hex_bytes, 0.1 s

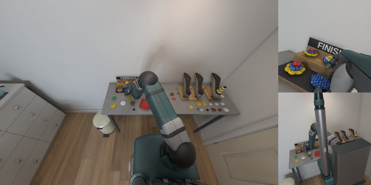R -131 773 644, -46 82 33, -1 -37 93, 36, tips 15 12 113, 15 82 115, 6 44 73. Base. Camera 802, 0 79 61, 100 0 0

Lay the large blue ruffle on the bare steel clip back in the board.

80A8047F2800800800955800800800800800800800800800800800800
